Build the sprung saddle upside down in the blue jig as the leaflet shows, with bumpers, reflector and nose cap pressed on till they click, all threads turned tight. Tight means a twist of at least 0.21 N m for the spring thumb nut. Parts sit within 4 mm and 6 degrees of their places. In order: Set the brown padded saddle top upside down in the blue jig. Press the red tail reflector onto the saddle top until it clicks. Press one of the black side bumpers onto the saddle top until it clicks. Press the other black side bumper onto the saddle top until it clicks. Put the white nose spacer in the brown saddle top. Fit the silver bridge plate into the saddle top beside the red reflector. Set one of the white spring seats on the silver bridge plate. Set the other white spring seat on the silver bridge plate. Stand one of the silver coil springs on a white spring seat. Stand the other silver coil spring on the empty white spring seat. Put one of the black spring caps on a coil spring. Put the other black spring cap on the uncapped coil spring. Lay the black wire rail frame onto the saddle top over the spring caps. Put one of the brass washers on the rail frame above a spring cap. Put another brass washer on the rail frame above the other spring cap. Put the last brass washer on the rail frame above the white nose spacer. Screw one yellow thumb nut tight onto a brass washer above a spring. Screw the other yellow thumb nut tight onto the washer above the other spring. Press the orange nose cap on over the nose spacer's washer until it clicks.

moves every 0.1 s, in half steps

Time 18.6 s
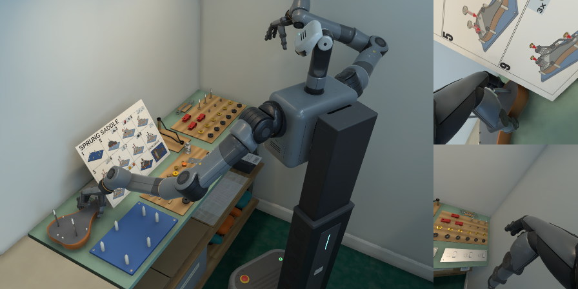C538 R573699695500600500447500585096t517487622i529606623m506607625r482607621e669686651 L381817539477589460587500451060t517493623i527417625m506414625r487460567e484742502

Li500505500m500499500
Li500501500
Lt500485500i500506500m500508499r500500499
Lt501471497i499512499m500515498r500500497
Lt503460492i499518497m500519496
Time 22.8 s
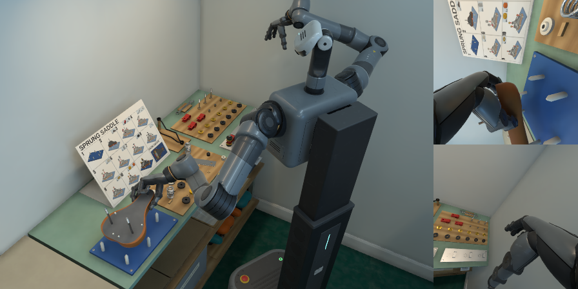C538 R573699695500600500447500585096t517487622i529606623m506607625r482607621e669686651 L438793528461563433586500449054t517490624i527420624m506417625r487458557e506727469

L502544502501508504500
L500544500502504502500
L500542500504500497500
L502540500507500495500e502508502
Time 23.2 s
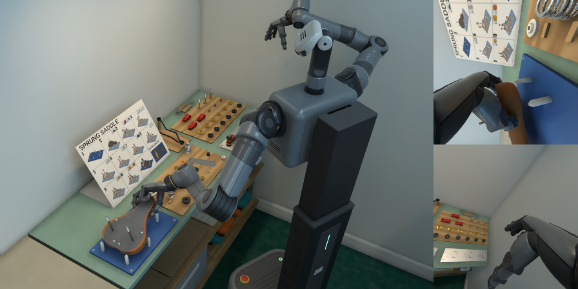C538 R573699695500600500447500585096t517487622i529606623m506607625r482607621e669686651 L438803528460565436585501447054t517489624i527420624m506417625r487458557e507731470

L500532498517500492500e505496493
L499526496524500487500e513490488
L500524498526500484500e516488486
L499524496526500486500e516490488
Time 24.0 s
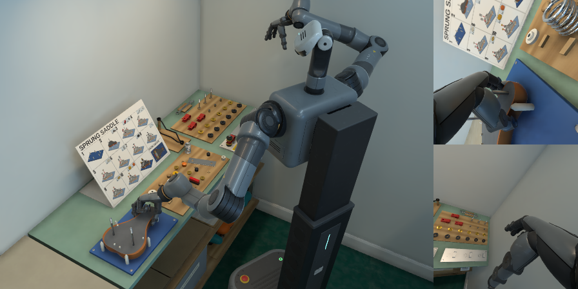C538 R573699695500600500447500585096t517487622i529606623m506607625r482607621e669686651 L438814528473587459586502449056t516491624i527420625m506416624r486457556e511728467

Lt501501500i500499500m500499500r500501500
Lt501501500i500498500m500498500
Lt500502500i500498500m500498500
Lt500506500i501494500m500495500r500500502
L500500500t500509500i501489500m500490500r500501505
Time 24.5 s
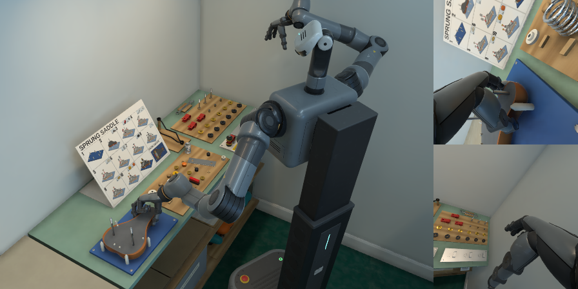C538 R573699695500600500447500585096t517487622i529606623m506607625r482607621e669686651 L438813528473587459586503449065t516495624i527415625m506412625r487458557e511728467

Li501490500m500490500r500500506
Lm500495500r500501506
Lt500501500m500500499r500501505
Lm500502500r500501504
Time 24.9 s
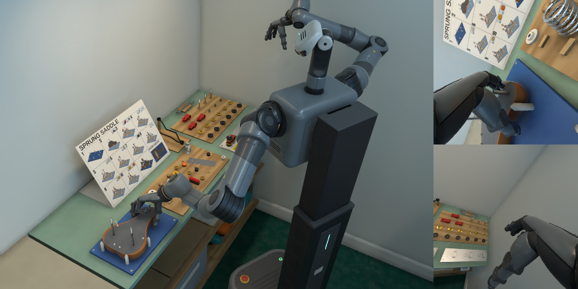C538 R573699695500600500447500585096t517487622i529606623m506607625r482607621e669686651 L438814528473587459586503449079t516501624i528407625m506406624r487460565e511728467

Lm500501500
hold
hold
L500488500
L500474500
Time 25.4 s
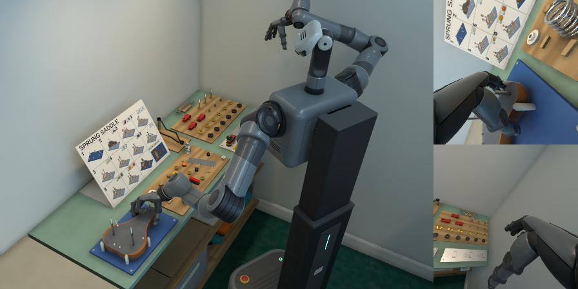C538 R573699695500600500447500585096t517487622i529606623m506607625r482607621e669686651 L438812528473587459586503449078t516501624i528407625m506406624r487460566e511728466

L500466500
L500466502
L500470500
L500474500
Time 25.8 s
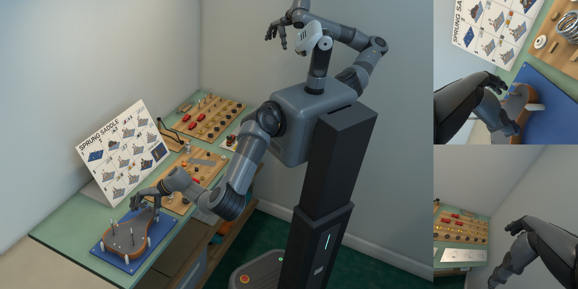C538 R573699695500600500447500585096t517487622i529606623m506607625r482607621e669686651 L438805528473587459586503449078t516501624i528407625m506406624r487460566e511724465

L500484500
Le494490499
hold
hold
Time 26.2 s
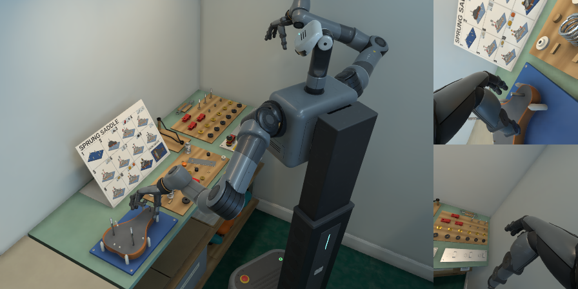C538 R573699695500600500447500585096t517487622i529606623m506607625r482607621e669686651 L438804528473587459586503449078t516501624i528407625m506406624r487460566e511722464

hold
Le526526498
Le549554503
Le558562508
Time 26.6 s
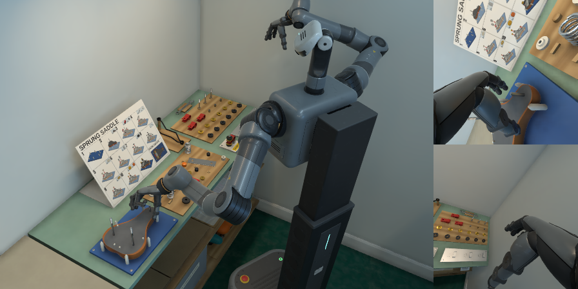C538 R573699695500600500447500585096t517487622i529606623m506607625r482607621e669686651 L438804528473587459586502449078t516501624i528407625m506406624r487460566e516727464

Le557560514
L500500498e557560520
Le556558527
Le555556531
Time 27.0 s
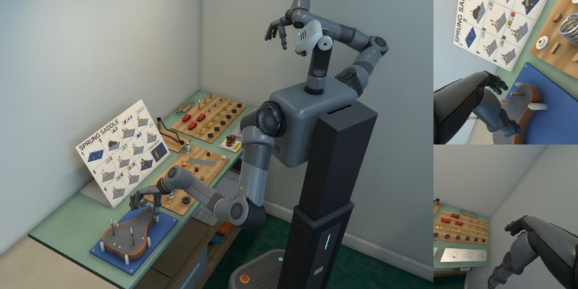C538 R573699695500600500447500585096t517487622i529606623m506607625r482607621e669686651 L438803528473587459586503449078t516501624i528407625m506406624r487460566e528740469

Le552554537
L502500500e550552542
Le532534530
hold
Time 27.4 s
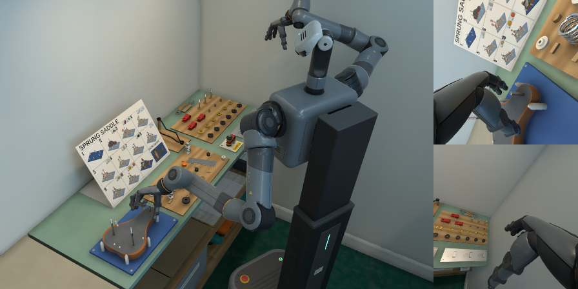C538 R574699695500600500447500585096t517487622i529606623m506607625r482607621e669686651 L438803528473587459586503449078t516501624i528407625m506406624r487460566e538750476

hold
hold
L503482506t500496500i500505500m500505500
L508464513500504498500t500490500i499510500m500511500
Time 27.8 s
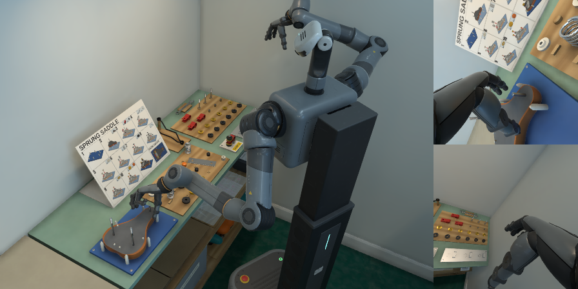C538 R573699695500600500447500585096t517487622i529606623m506607625r482607621e669686651 L438801529473587459586503448074t516499624i528409625m506408624r487460566e538750476

L518464526503518495500t500489500i499511500m500512500
L528478541507532491500t500489500i499511500m500512500
L538488553508542487500t500490500i499511500m500512500
L543498561510548484500t500490500i499512500m500512500
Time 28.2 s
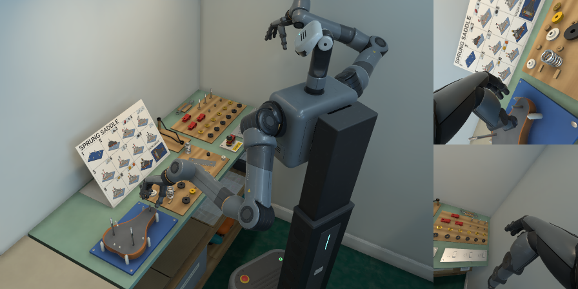C538 R573699695500600500447500585096t517487622i529606623m506607625r482607621e669686651 L445796539470591471570500428046t516486624i526423625m506424625r487460566e536744470

L545504564510548484500t500491500i499511500m500510500
L546504566510548484500t500490500i499506500m500505500
L546504568510548486500t501498499i500503499
L546504566510548484500t501487497i499508498m500508498r500500498
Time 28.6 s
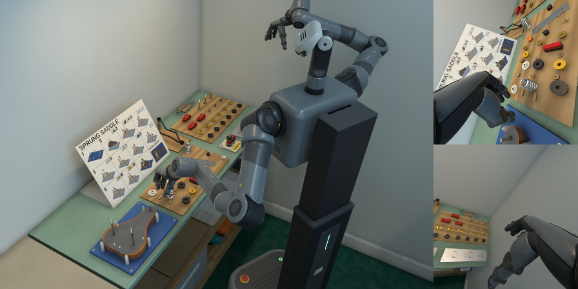C538 R573699695500600500447500585096t517487622i529606623m506607625r482607621e669686651 L455798554473595488539500408029t517478623i525432624m506431625r487460566e527734465

L544504567508550483500t500498500i500501500m500501500r500500501
L542504569506550483500t500493499i500503500m500503499r500499500
L544504571502548482500t501486497i500505499m500505498r500499498
L544504571498548482500t500502501i500498501m500498501r500500501
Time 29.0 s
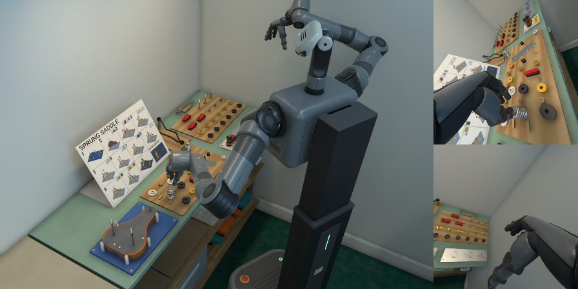C538 R573699695500600500447500585096t517487622i529606623m506607625r482607621e669686651 L466799569483598498503499400012t517466621i525437624m506437623r487459565e506722466

L542502571498550482500
L542502569498548482500r500501502
L542504567498548482500i500498500
L537508564498546482500
